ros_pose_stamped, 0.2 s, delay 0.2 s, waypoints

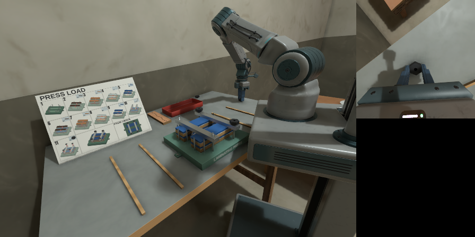R 287 -458 22, 0 1 -100, -56 83 1, 30. Base. Camera 139 666 404, 46 -78 -42, -88 -46 -10
pose: {position: {x: 0.2874, y: -0.4578, z: 0.0220}, orientation: {x: 0.295, y: -0.956, z: -0.004, w: 0.001}}
gripper: {position: 0.0303}
base: {forward: 0.0000, left: 0.0000, turn_left: 0.000}

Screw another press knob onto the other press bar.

pose: {position: {x: 0.2878, y: -0.4578, z: 0.0814}, orientation: {x: 0.418, y: -0.908, z: -0.001, w: 0.001}}
gripper: {position: 0.0158}
